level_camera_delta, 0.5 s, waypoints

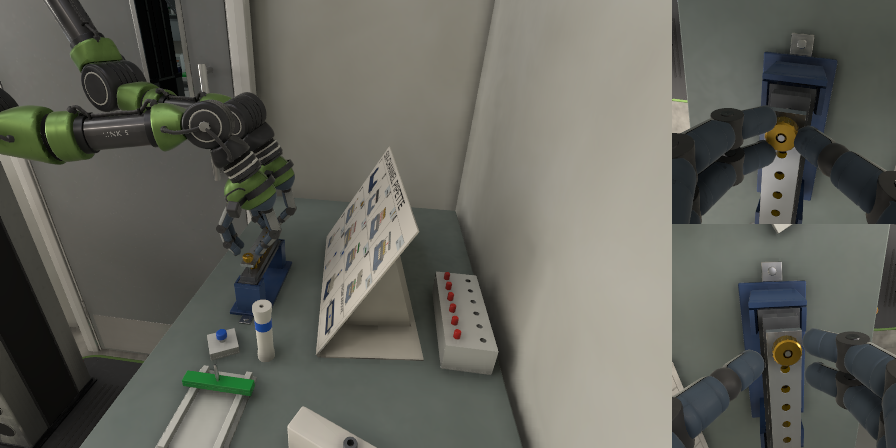R -158 383 613, -12 99 1, -99 -12 8, 24, tips 0 -21 146, 12 20 146, -12 20 147. L -140 400 750, -13 99 2, 98 13 -15, 10, tips 0 15 145, 12 -13 146, -12 -12 145. Base. Camera 533, 1 47 88, 100 -2 0

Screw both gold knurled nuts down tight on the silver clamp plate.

R498516503500497500501t500500500i500500500m500499500 L501500500500509499490t500495499i500504499m500501500 B500500500
